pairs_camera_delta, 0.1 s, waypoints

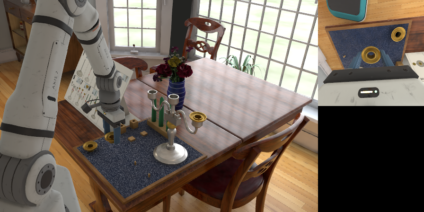R -170 109 1126, -3 87 50, -63 -40 66, 56. Base. Camera 787, 3 -87 -49

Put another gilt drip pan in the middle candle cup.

position x=+63 y=-94 z=-37 rotation rx=-0.2 ry=+0.1 rz=-0.1 grip=-9 | base forward=+0 left=+0 turn_left=+0.0
